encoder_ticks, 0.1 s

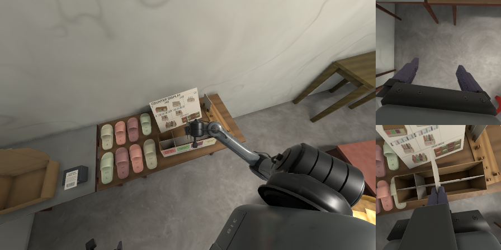R joints -9 20 3 118 -39 -85 77, 441 -344 1076, 40 -27 -87, -55 -84 0, 6. L joints -29 7 0 133 31 -83 120, 326 328 1067, 35 14 -93, -48 -82 -30, 94. Torso joints 669. Base. Head -49 60. Camera 204 -50 1786, 33 -37 -87, -75 -66 0
1948,2280,2081,3392,1609,1082,2921,6,1720,2128,2043,3562,2406,1101,3417,94,669,0,0,2048,1495,2733

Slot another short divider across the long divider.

1953,2299,2047,3387,1627,1083,2945,0,1719,2128,2043,3562,2406,1102,3417,94,669,0,0,2048,1496,2733
